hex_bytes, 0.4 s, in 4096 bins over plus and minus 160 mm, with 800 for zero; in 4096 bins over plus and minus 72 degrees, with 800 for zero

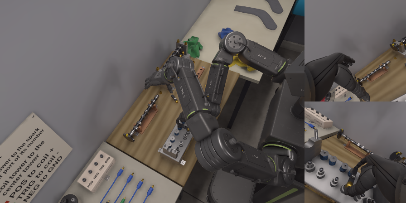R 59 1004 506, -10 98 -18, -84 2 54, 40, tips 13 3 105, 12 73 105, 6 38 52, -9 35 47, -18 34 43. L -41 734 553, 0 100 0, 89 0 -46, 81, tips 13 10 103, 18 -89 104, 3 -90 105, -11 -90 102, -24 -88 86. Base. Camera 1108, -8 83 55, 99 10 0

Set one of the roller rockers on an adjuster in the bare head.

7F980A80A8008008007807F97288047F28DF80B800800800800800800800800800800800800800800800000800800800800800800800800800800800800800800800800800800
